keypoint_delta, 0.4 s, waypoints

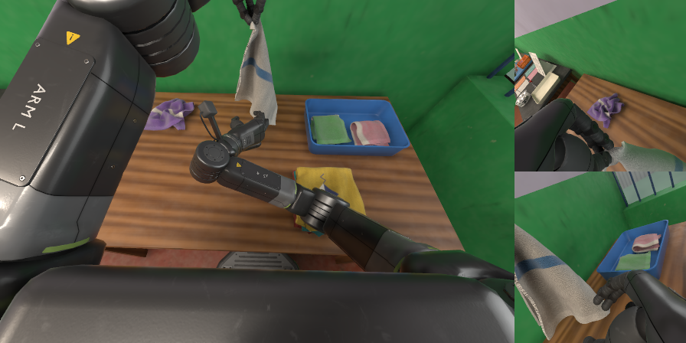R -32 384 406, -17 41 90, 98 0 18, 42, tips 15 18 125, 24 76 126, 6 76 126, -10 40 66, -21 39 59. L -14 180 517, 0 100 0, 88 0 -48, 0, tips 14 -36 124, 24 -47 125, 6 -47 126, -10 -43 56, -22 -42 51. Base. Camera 568, 0 86 50, 100 0 0

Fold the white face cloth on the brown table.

R485498529498501498489501499t500500500m500499500r500500499l500499500 L500500500500500500500500500t506466484i494517492m498517489r500500500l501501500
